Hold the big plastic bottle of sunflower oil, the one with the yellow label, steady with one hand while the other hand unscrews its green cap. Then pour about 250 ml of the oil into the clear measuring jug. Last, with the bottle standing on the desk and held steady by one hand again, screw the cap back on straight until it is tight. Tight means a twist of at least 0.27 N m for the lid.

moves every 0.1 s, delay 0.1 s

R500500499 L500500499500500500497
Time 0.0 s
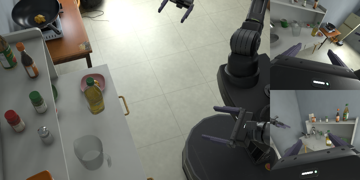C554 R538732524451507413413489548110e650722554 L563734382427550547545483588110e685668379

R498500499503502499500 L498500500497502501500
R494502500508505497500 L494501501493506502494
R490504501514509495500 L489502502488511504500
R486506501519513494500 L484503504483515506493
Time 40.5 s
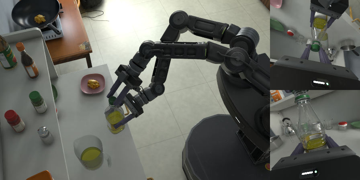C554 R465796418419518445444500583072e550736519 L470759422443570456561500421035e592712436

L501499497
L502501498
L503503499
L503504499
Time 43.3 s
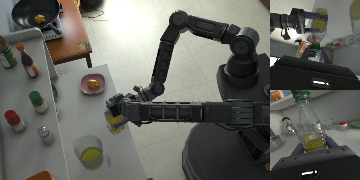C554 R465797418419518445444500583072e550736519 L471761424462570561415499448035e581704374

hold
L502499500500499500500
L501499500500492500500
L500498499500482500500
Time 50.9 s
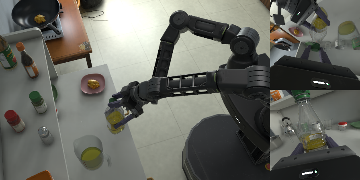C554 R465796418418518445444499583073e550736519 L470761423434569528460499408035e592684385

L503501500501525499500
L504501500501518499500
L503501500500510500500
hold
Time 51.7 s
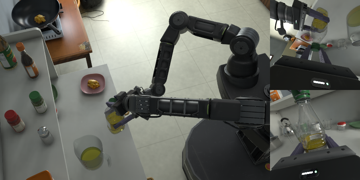C554 R465796418417518447446500584072e550736518 L470761424449569551430500429035e586696370

hold
hold
L502498499
hold
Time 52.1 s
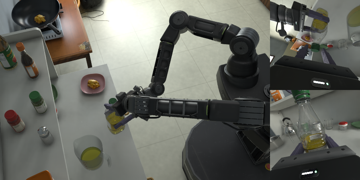C554 R465797418419517444444500583072e550737519 L470762424450570552428500430061e586697370

hold
R501498500500500500536
R501499500
hold
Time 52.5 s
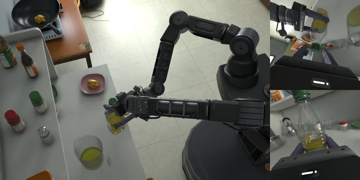C554 R465797418419517444444500583072e550737519 L470762423451570552428500431066e586697370

hold
hold
hold
L501499500
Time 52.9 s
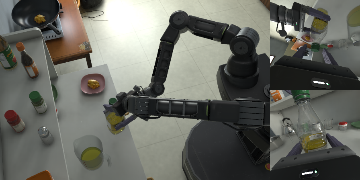C554 R465796418419517445444500583100e550737519 L471762423451570552428500431066e586697370

hold
hold
hold
hold
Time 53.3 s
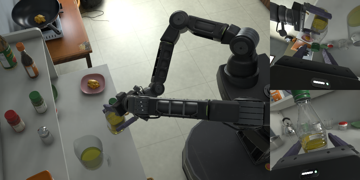C554 R465797418419518445444500583108e550737519 L470762424451570552428500431066e586697370

L504496497
L507492494
R504499502 L514485488
R509499505 L521478483
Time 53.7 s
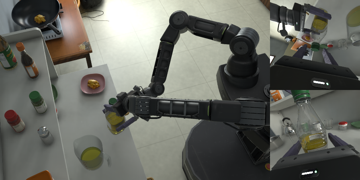C554 R465797418419518445444500583108e550737519 L472760422450570552428500431066e587696369

R517498510 L527475480
R524497515 L530476480
R530495519e512489519 L526480484
R533493521e514486520 L519487489
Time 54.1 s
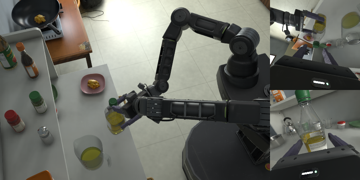C554 R473796424419518445444500583108e555733527 L484749413450569552428500431066e600683361

R532492521 L511493494
R530490520
R524490516
R517493510
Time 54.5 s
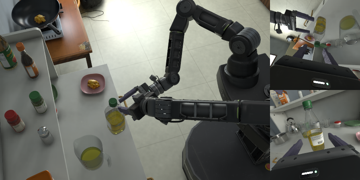C554 R486793432419518445444500583108e560729534 L487747411450570552428500431066e603682360

R509495504
R504497501
L501499499
hold
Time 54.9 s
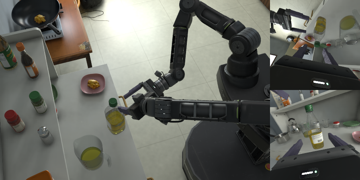C554 R490791435419518445444500583108e563726537 L487747411451570552428500431066e603682360

hold
hold
hold
R500500500
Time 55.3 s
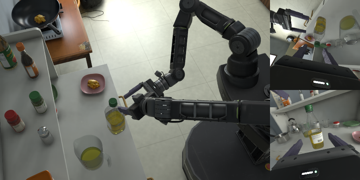C554 R490791435419518445444500583108e563726537 L487747411451570552428500431066e603682360

hold
hold
hold
hold
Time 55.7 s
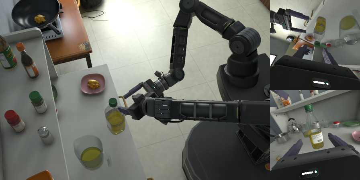C554 R490791435419518445444500583108e563726537 L487747411451570552428500431066e603682360

hold
hold
hold
hold
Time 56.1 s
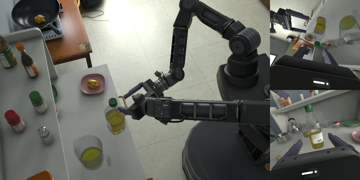C554 R490791435419518445444500583108e563726537 L487747411451570552428500431066e603682360

hold
hold
hold
hold
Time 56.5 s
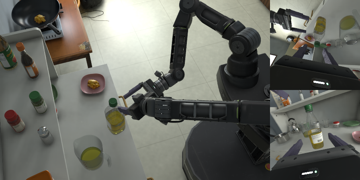C554 R490791435419518445444500583108e563726537 L487747411451570552428500431066e603682360

hold
hold
hold
hold
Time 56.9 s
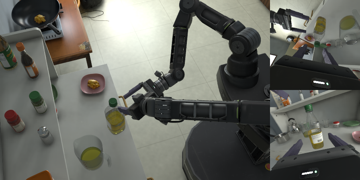C554 R490791435419518445444500583108e563726537 L487747411451570552428500431066e603682360

done
